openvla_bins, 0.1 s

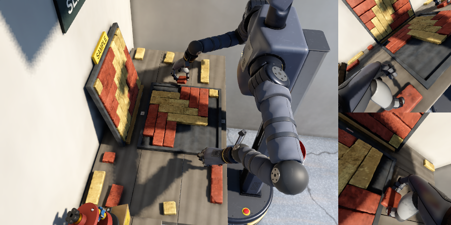R 72 -188 1662, 22 68 70, -92 -10 39, 44, tips 15 18 124, 24 76 125, 7 77 125, -10 43 56, -22 42 51. L 186 212 1315, 3 53 85, 92 30 -23, 57, tips 15 -11 124, 24 -82 125, 6 -83 126, -10 -40 66, -21 -39 60. Base. Camera 1176, 2 -66 -75

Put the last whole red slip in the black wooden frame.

126 129 126 128 126 125 77 128 128 128 128 128 128 128 128 128 128 128 128 128 128 128 129 130 125 128 126 125 150 128 128 128 128 128 128 128 128 128 128 128 128 128 128 128 128 128 128
